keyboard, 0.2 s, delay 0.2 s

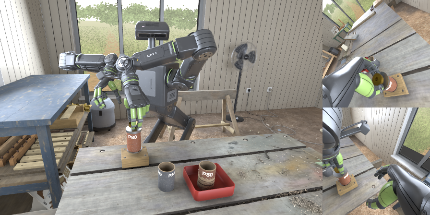R -211 251 773, 39 86 -33, -64 0 -77, 69, tips 15 4 125, 24 89 125, 7 88 125, -10 40 66, -21 39 59. L -96 281 630, 1 100 0, -46 0 89, 28, tips 16 -24 124, 24 -67 125, 6 -67 125, -10 -40 59, -21 -40 54. Base. Camera 441, 1 33 95, 100 -2 0

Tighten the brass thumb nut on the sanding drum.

L> i1 e22 x15 ring 0 -1 -1 little 0 -1 -2
